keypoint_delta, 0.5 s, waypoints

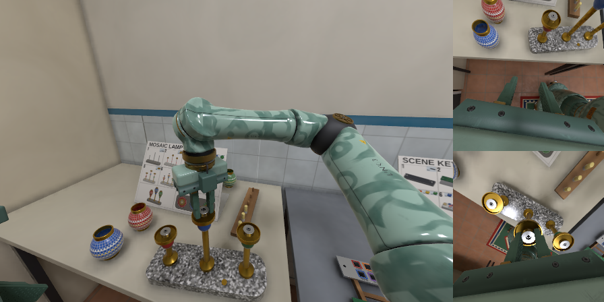R -55 257 293, 0 100 0, 84 0 54, 24. L -289 300 139, 23 86 45, 89 0 -45, 45. Base. Head -36 20. Camera 480, 0 34 94, 100 0 0

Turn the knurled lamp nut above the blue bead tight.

R500500500520499534479499464 L500500500 B500500500 E500500
